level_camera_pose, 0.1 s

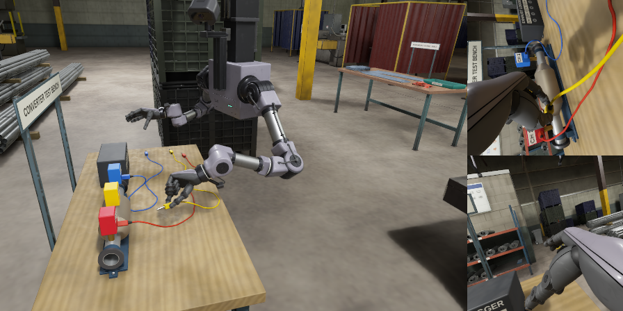R -509 511 1624, -50 47 -72, -86 -37 36, 96, tips 15 -12 123, 26 105 124, 5 106 125, -16 106 122, -40 102 103. L -207 581 932, -48 59 -65, 80 -2 -60, 3, tips 14 -34 124, 21 -58 125, 5 -45 63, -12 -43 56, -28 -40 51. Base. Camera 708, 1 39 92, 100 -2 0
R373628656450547428414463536096t500500500i500500500m500500500r500500500l500500500 L448645483452559435580498440003t500500500i500500500m500500500r500500500l500500500 B500500500

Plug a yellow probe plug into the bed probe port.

R373628656450547428414463535096 L441644487444560443569496428000t504482494i499517493
